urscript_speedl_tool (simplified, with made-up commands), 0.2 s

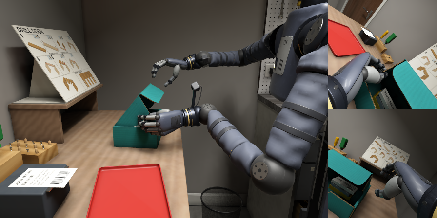R -14 155 1035, -59 77 -25, -78 -62 -6, 49, tips 14 15 124, 21 79 125, 4 79 125, -12 80 121, -28 82 109. L -73 248 778, -88 12 46, 46 -3 89, 0, tips 17 -40 124, 21 -54 125, 4 -55 126, -12 -54 121, -15 -51 107. Base. Camera 339, 0 27 96, 100 0 0

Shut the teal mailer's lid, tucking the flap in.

right: speedl(in_tool([0.020, 0.029, -0.008, 0.28, -0.23, -0.47]), a=5)
right: rq_move(114)
right: set_thumb([0.005, -0.006, 0.000])
right: set_index([0.000, 0.010, 0.000])
right: set_middle([0.000, 0.010, 0.000])
right: set_ring([0.000, 0.000, 0.000])
right: set_little([0.000, 0.010, 0.000])
left: speedl(in_tool([0.000, 0.000, 0.000, 0.00, 0.00, 0.00]), a=5)
left: rq_move(255)
left: set_thumb([0.000, 0.000, 0.000])
left: set_index([0.000, 0.000, 0.000])
left: set_middle([0.000, 0.000, 0.000])
left: set_ring([0.000, 0.000, 0.000])
left: set_little([0.000, 0.000, 0.000])
set_base([0.000, 0.000, 0.00])
